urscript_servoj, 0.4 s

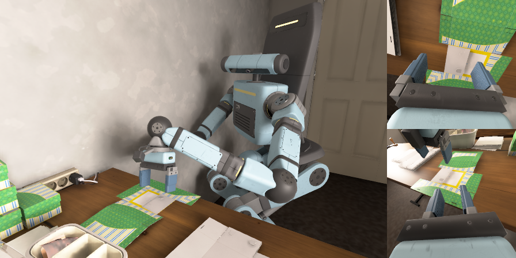R joints 49 -18 -48 65 61 -37 147, 630 329 68, 25 94 -21, 97 -26 0, 36. L joints 50 51 -31 93 -134 115 60, 631 519 80, 11 28 -95, 70 -70 -12, 94. Torso joints 75. Camera 646 1165 438, -19 -94 -27, -98 20 -1
servoj([0.8499, -0.3119, -0.8359, 1.1336, 1.0645, -0.6457, 2.5596]) # right
rq_move(157) # right
servoj([0.8770, 0.8836, -0.5325, 1.6297, -2.3431, 2.0106, 1.0449]) # left
rq_move(0) # left
set_torso([0.075])

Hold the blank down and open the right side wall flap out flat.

servoj([0.8598, -0.3250, -0.8552, 1.0838, 1.0988, -0.6133, 2.5280]) # right
servoj([0.8802, 0.9050, -0.5838, 1.6185, -2.3166, 1.9613, 1.0662]) # left
